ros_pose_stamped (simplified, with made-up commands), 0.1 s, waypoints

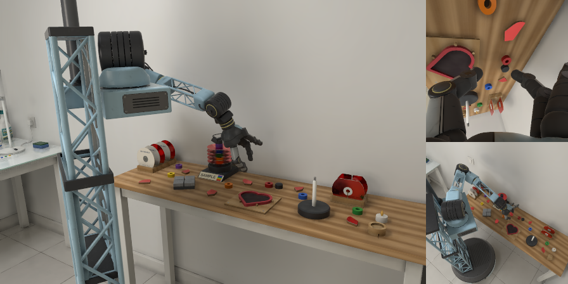R 555 67 932, 43 -7 -90, 73 61 30, 55, tips 0 -40 176, 30 122 159, 0 38 178, -30 122 159. Camera -196 -1181 1403, 42 87 -25, 90 -44 -3
pose: {position: {x: 0.5555, y: 0.0673, z: 0.9324}, orientation: {x: 0.436, y: 0.872, z: 0.066, w: 0.213}}
gripper: {position: 0.0551}
thumb: {thumb_x: 0.0000, thumb_y: -0.0401, thumb_z: 0.1761}
index: {index_x: 0.0303, index_y: 0.1222, index_z: 0.1593}
middle: {middle_x: 0.0000, middle_y: 0.0383, middle_z: 0.1780}
ring: {ring_x: -0.0303, ring_y: 0.1222, ring_z: 0.1593}

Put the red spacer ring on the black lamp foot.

pose: {position: {x: 0.5910, y: 0.0620, z: 0.9025}, orientation: {x: 0.257, y: 0.941, z: 0.025, w: 0.217}}
gripper: {position: 0.0557}
thumb: {thumb_x: 0.0000, thumb_y: -0.0404, thumb_z: 0.1762}
index: {index_x: 0.0303, index_y: 0.1256, index_z: 0.1560}
middle: {middle_x: 0.0000, middle_y: 0.0377, middle_z: 0.1778}
ring: {ring_x: -0.0303, ring_y: 0.1256, ring_z: 0.1560}
